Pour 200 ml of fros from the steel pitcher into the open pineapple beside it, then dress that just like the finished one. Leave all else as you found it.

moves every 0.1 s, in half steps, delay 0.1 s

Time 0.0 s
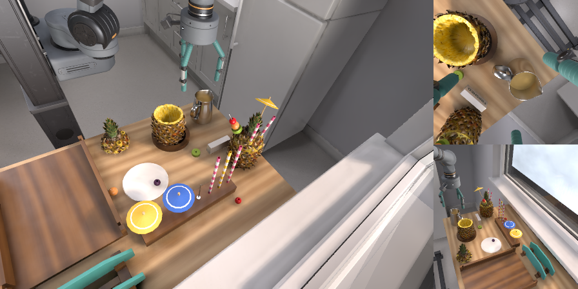C550 R499608407501600500441501581128e445513415

hold
B501500497
B504500489
B508500477
B512500465
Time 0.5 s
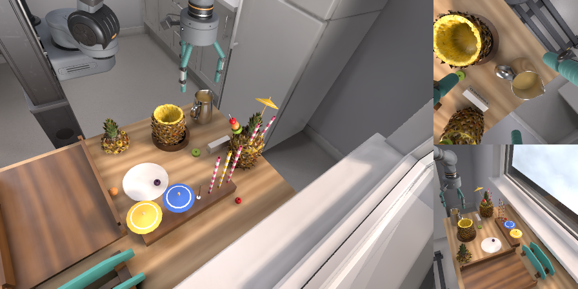C550 R499608404501600500444501583128e445513414

B516501455
B519501446
B522502438
B524504432
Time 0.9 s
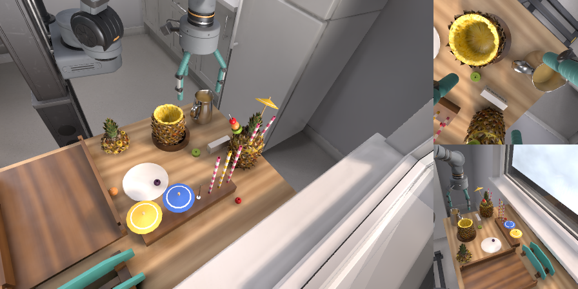C550 R500608391501600500458500591128e448513409

B526505426
B527506424
B527508422
B526510423
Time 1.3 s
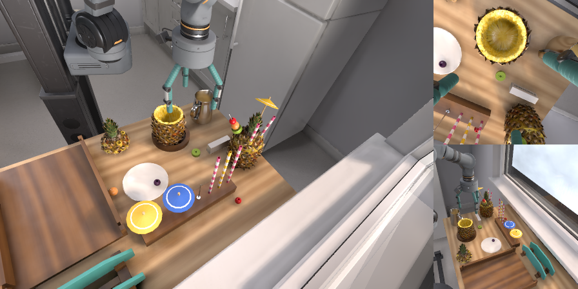C550 R496609375501600500479500598128e449513404

B525512424
B523512428
B521512433
B517512441
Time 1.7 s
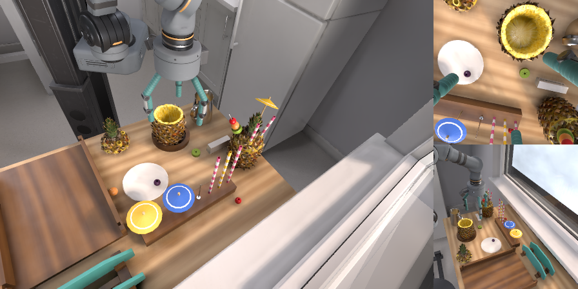C550 R487608363501600500501500600128e448513401

B514511449
B511508459
B508506469
B505505480
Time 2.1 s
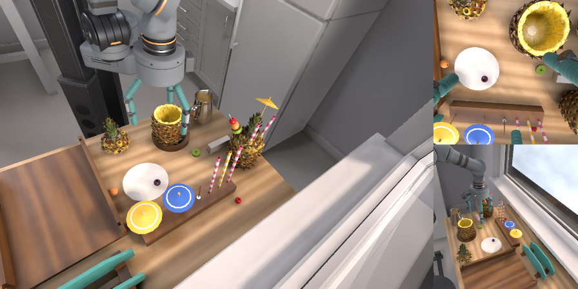C550 R480608357501600500514500599128e446513400

B502503492
hold
hold
hold
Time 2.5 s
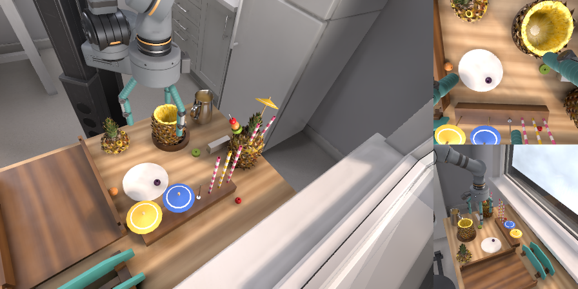C550 R479608357500600499516501599128e446513401

hold
hold
R505502510500496500500
R510504521500492500500
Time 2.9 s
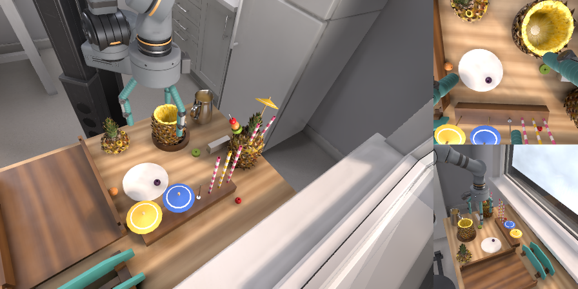C550 R479608357500600499515501599128e446513401

R522508542500486500500
R531514562500480500500
R538516577500474500500
R545518587500470500460
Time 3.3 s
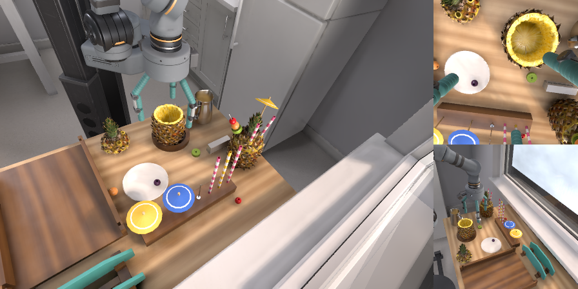C550 R486611370500600499500501600128e447512407

R548520592500468500500
R548520596502468500500
R548520594502468500500
R548520592502470500500
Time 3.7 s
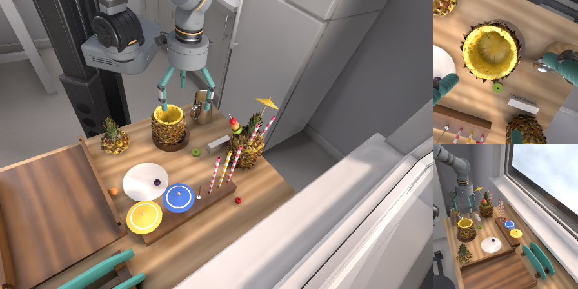C550 R496616390500600499476501597127e451511414

R546520593502470500500
R545518589502470500500
R541516581502472500500
R534514569502476500500
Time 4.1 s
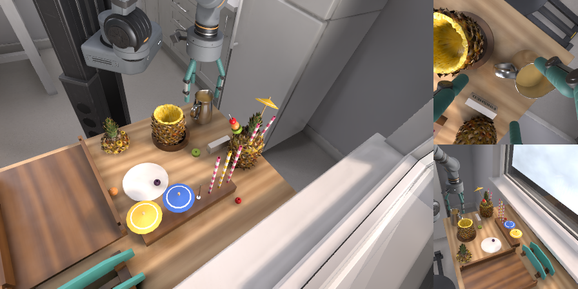C550 R506620409500600499455501589097e459511419

R524510548502484500500
R514506529502490500500
R507502511
hold
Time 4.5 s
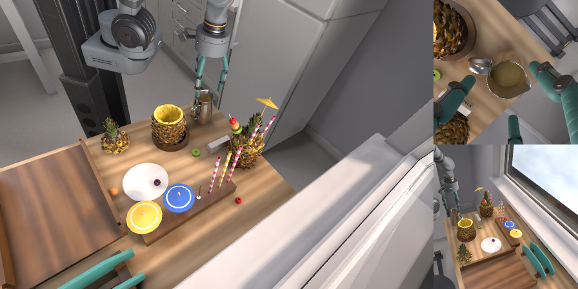C550 R510621417500600499447500585088e463511421

hold
hold
R500500500
R500504500
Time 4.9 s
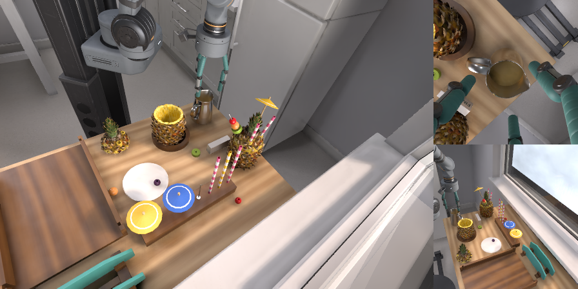C550 R510621417500600500447500585088e464511421

R500508500
R500516500
R500524500
R500528500
